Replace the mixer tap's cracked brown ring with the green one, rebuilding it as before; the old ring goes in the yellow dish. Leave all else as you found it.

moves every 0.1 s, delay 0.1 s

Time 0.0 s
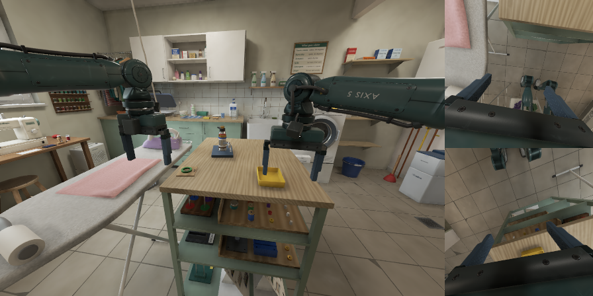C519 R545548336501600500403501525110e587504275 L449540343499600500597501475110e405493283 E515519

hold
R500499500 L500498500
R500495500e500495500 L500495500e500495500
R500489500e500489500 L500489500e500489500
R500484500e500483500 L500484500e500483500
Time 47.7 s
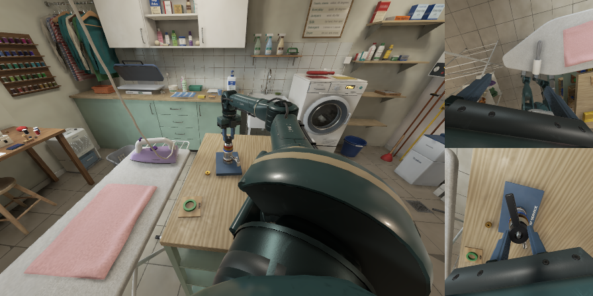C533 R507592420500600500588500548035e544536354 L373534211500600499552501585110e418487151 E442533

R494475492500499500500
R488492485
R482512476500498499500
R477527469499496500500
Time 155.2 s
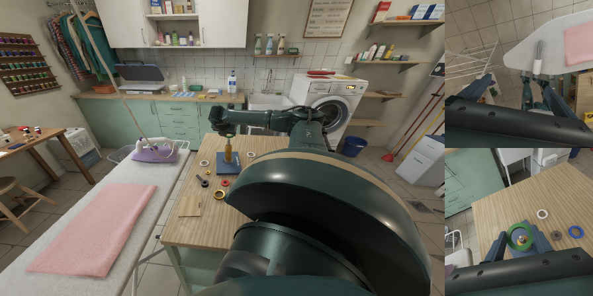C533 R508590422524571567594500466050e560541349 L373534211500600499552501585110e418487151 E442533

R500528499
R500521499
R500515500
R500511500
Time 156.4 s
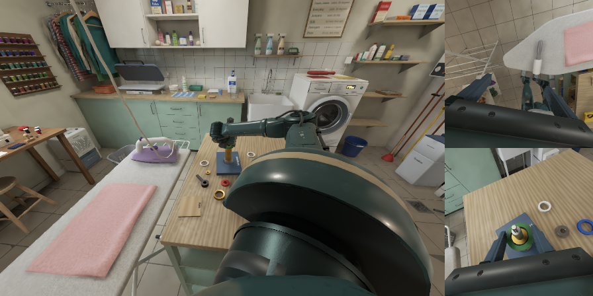C533 R508605422524571566594500466050e558544350 L373534211500600499552501585110e418487151 E442533

R500526500
R500530500
R500530500
R499528500
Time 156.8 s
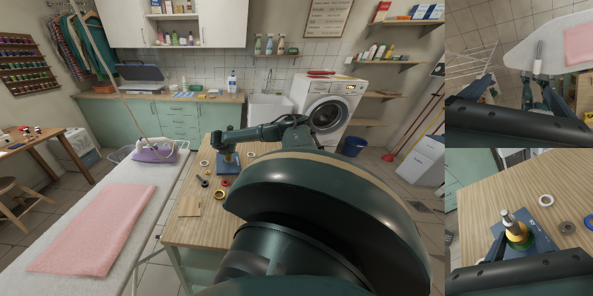C533 R508617422524571566594500466050e555547351 L373534211500600499552501585110e418487151 E442533

R500523500
R500518499
R500512500
R500507500
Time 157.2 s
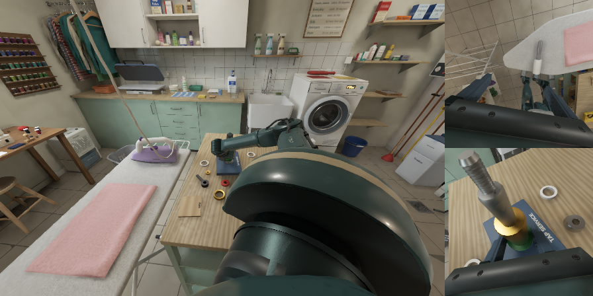C533 R508625422524571566594500466050e552550351 L373534211500600499552501585110e418487151 E442533

R500503500
hold
hold
R500502500500500500520
hold
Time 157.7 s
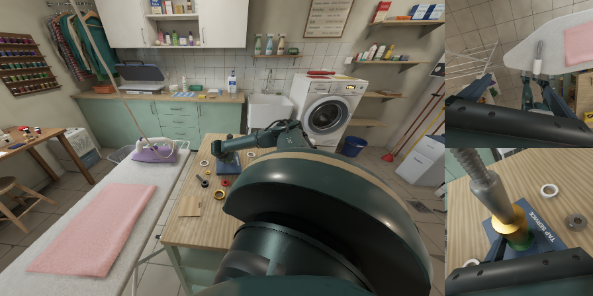C533 R508625422524571566594500466054e552551351 L373534211500600499552501585110e418487151 E442533

R500501500
hold
hold
hold
R498494495
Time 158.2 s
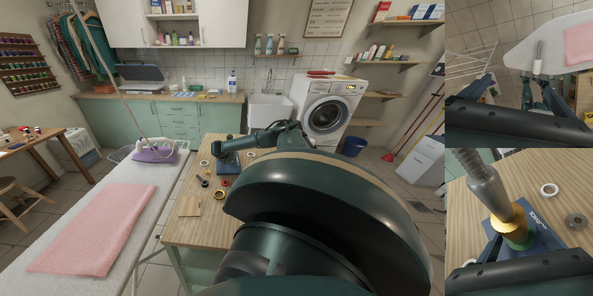C533 R508626422524571566594500466070e552551351 L373534211500600499552501585110e418487151 E442533

R494484485
R491474477
R489468472
R491462475500500500496
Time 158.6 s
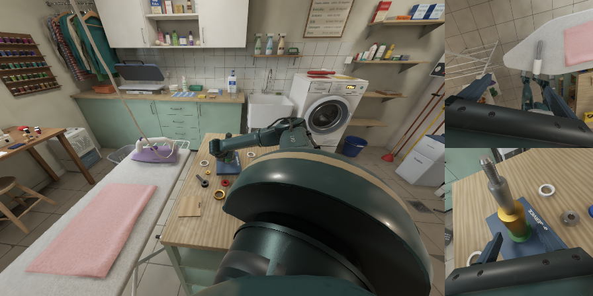C533 R506619416524571567594500466070e555548350 L373534211500600499552501585110e418487151 E442533

R495455484
R502450495
R510450504
R521456512
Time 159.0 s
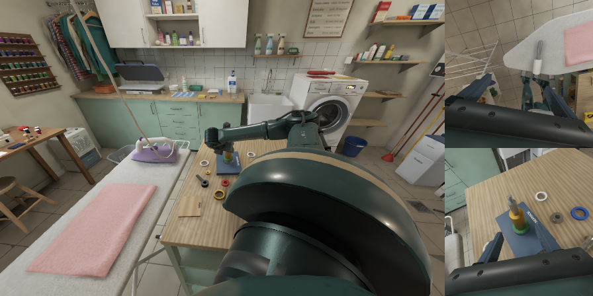C533 R504601409524571567594500466066e560542349 L373534211500600499552501585110e418487151 E442533

R533464519
R541474524
R545484527e522490486
R544496526
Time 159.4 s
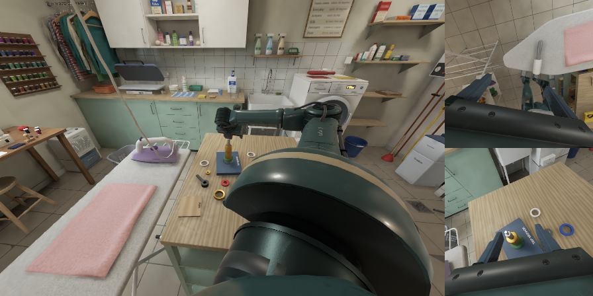C533 R519584418524571567594500466066e571535342 L373534211500600499552501585110e418487151 E442533

R540509523
R534523519
R527536516
R520546512
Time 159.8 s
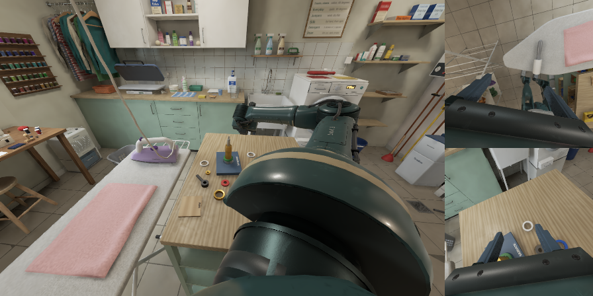C533 R535590428524571567594500466066e574534340 L373534211500600499552501585110e418487151 E442533

R514552508
R508550504
R504545502
R502536501
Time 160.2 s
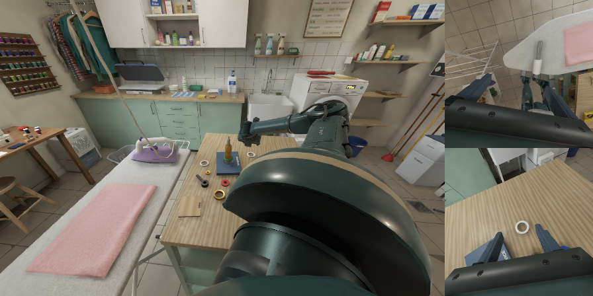C533 R540611431524571566594500466066e569537344 L373534211500600499552501585110e418487151 E442533

R501525500
R500514500
R500506499
hold
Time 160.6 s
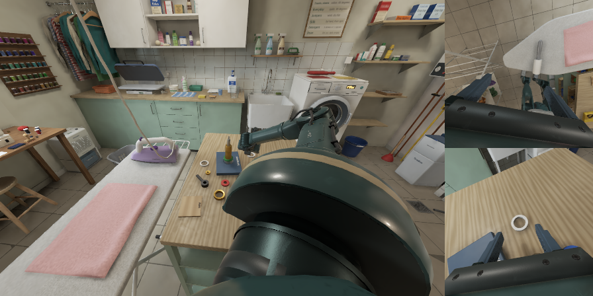C533 R541621431524571567594500466066e566540345 L373534211500600499552501585110e418487151 E442533

R500500500
hold
R501504504
R504510511
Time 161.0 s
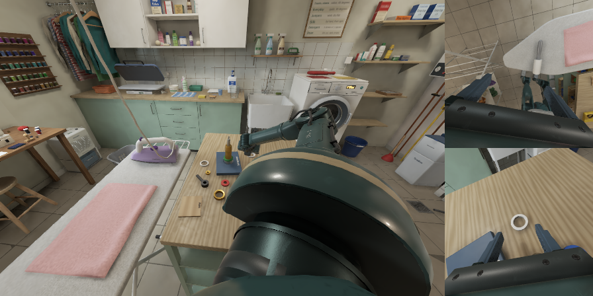C533 R541621431524571567594500466066e566540345 L373534211500600499552501585110e418487151 E442533

R507518518
R508523522
R508523521
R507518518
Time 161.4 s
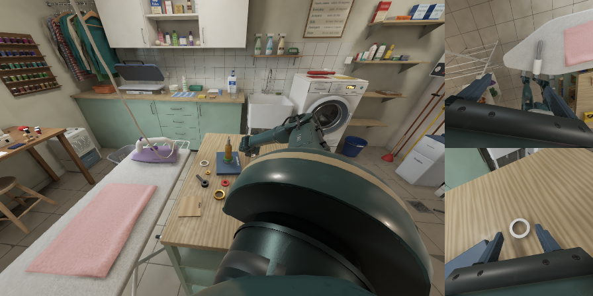C533 R544630440524571566594500466066e559547349 L373534211500600499552501585110e418487151 E442533

R505513513
R503509509
R502505505
R501502502
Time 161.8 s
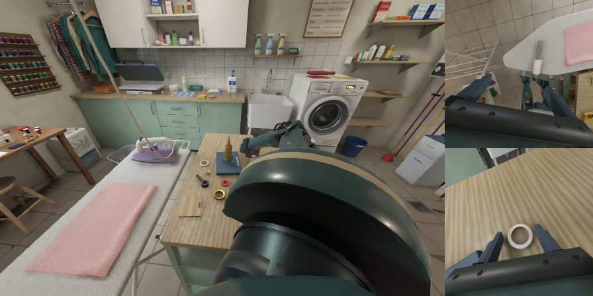C533 R545635444524571566594500466066e554551350 L373534211500600499552501585110e418487151 E442533

hold
hold
R500500500500500500477
hold
hold
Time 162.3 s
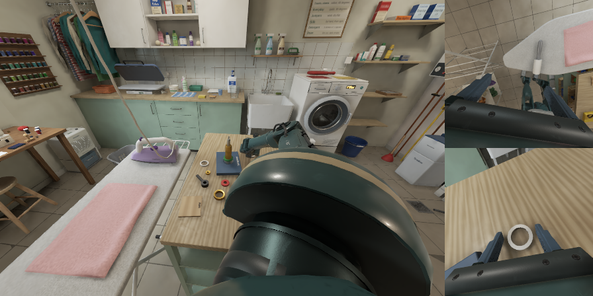C533 R546635444524571566594500466058e554552350 L373534211500600499552501585110e418487151 E442533

hold
hold
hold
hold
R500500500500500500490
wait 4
R500492500
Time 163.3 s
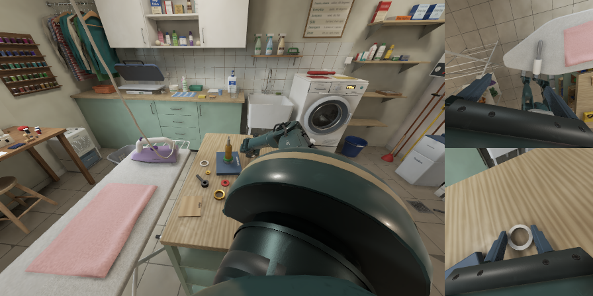C533 R546635444524571566594500466049e554552350 L373534211500600499552501585110e418487151 E442533

R500481500
R499467499
R498456498
R496450497
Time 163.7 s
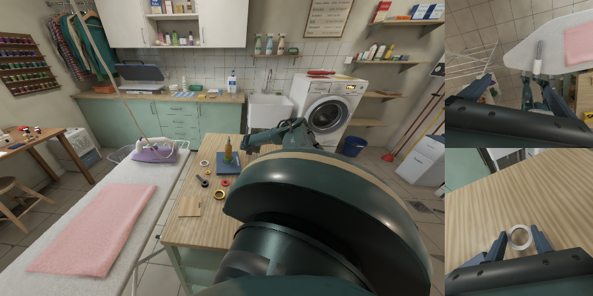C533 R545625444524571566594500466049e560545349 L373534211500600499552501585110e418487151 E442533

R493449496
R488450494
R485453491
R480457488
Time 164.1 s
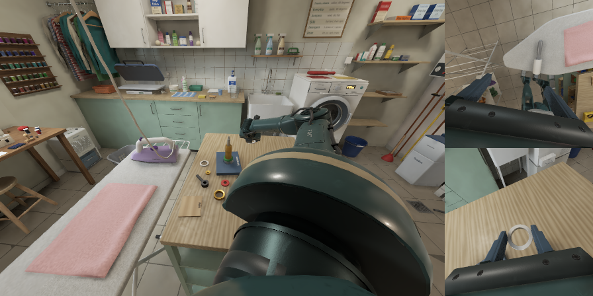C533 R541603442524571567594500466049e567538345 L373534211500600499552501585110e418487151 E442533

R475460486
R469467484
R465474481
R460483478
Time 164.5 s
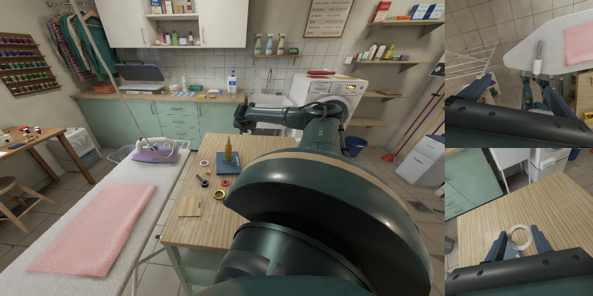C533 R530587435524571567594500466049e568537344 L373534211500600499552501585110e418487151 E442533

R459489476
R462495479
R468499483
R477502487
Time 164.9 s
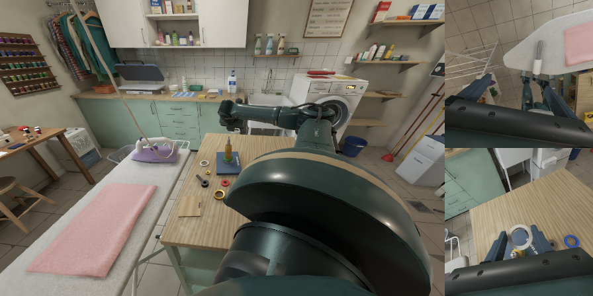C533 R516583426524570567594500466049e564539347 L373534211500600499552501585110e418487151 E442533

R485502491
R492502496
R497501499
hold
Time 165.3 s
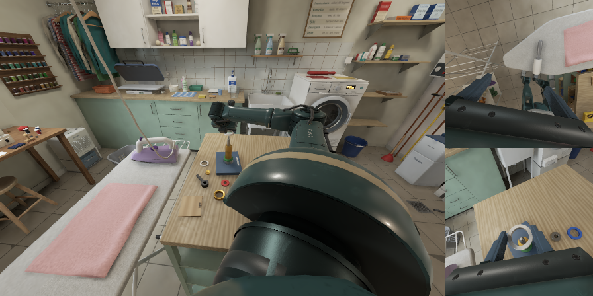C533 R508583422524570567594500466049e561541348 L373534211500600499552501585110e418487151 E442533

hold
R501510500
R501521500
R500529500
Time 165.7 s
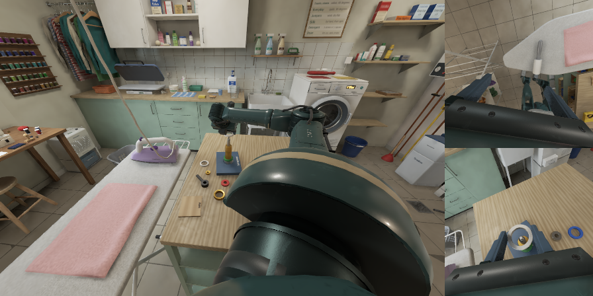C533 R509586422524571567594500466049e561541349 L373534211500600499552501585110e418487151 E442533

R500532500
R500528500
R500521500
R500515500
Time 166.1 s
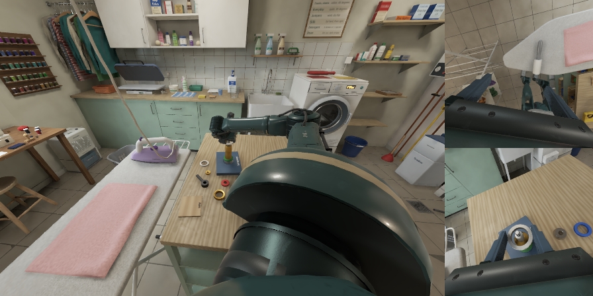C533 R509599422524571567594500466049e559543349 L373534211500600499552501585110e418487151 E442533

R500510500
R500507500
R500505500
hold
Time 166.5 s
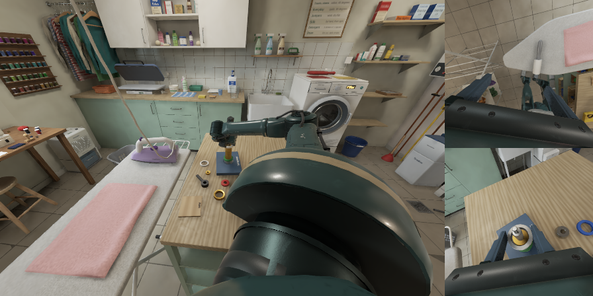C533 R508603422524571567594500466049e558544349 L373534211500600499552501585110e418487151 E442533

hold
hold
R500508500
R500516500
R500524500
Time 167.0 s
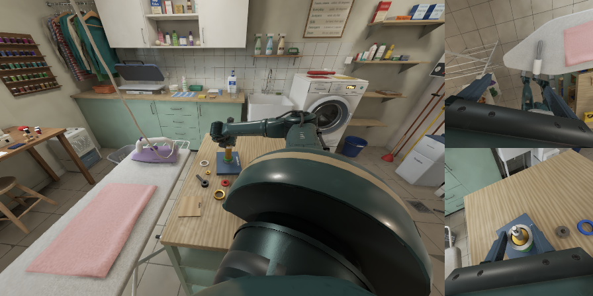C533 R508605422524571567594500466049e558545350 L373534211500600499552501585110e418487151 E442533

R500527500
R500528500
R500526500
R500520499
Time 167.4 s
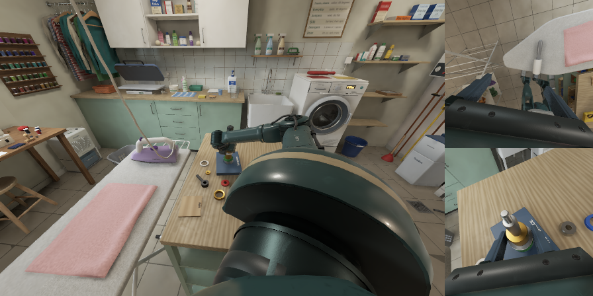C533 R508616422524571567594500466049e555548350 L373534211500600499552501585110e418487151 E442533

R500514500
R500510500
R500507500
hold
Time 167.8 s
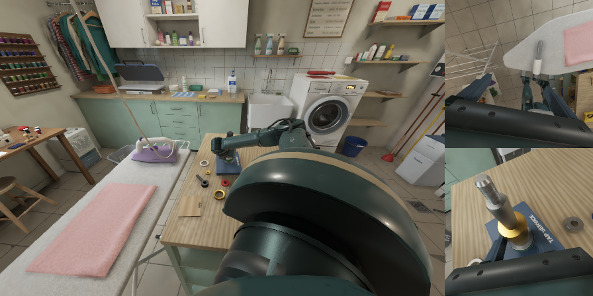C533 R508622422524571567594500466049e553550351 L373534211500600499552501585110e418487151 E442533

hold
hold
R500501499500500500517
hold
R500501500
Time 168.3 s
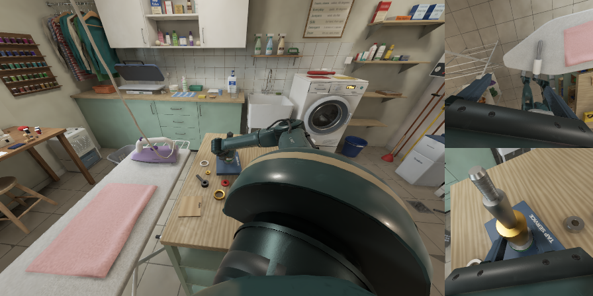C533 R508623422524571567594500466057e553550351 L373534211500600499552501585110e418487151 E442533

hold
hold
hold
R498494495
R495485486
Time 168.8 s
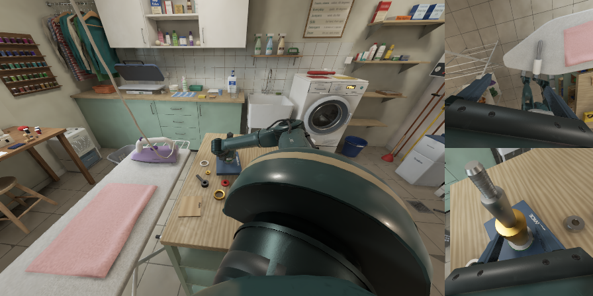C533 R508623422524571567594500466066e554550351 L373534211500600499552501585110e418487151 E442533

R492477479
R491474475
R496478476493496501497
R504486477482487505500
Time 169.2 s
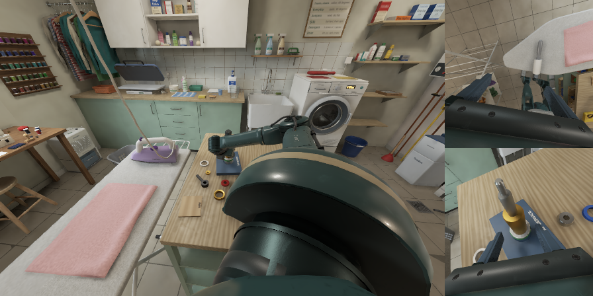C533 R505613413523571566594500467066e559545349 L373534211500600499552501585110e418487151 E442533

R511493479473479506500
R515498480470473505500
R516501482470470503500
R518502482472466499500
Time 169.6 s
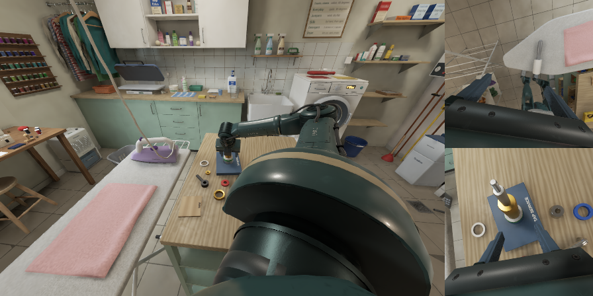C533 R510611404501592538600499499063e570535343 L373534211500600499552501585110e418487151 E442533

R519503481476461497500
R521504480484456496500e508496494
R523505479493453498500e515493488
R524505479503452504500
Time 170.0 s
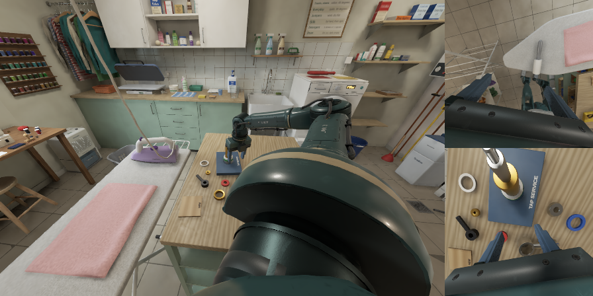C533 R519612396494599508584501555063e574532340 L373534211500600499552501585110e418487151 E442533

R523505480509455511500
R520505483510463517500
R517505487509470520500e527502471
R516505489508474522500
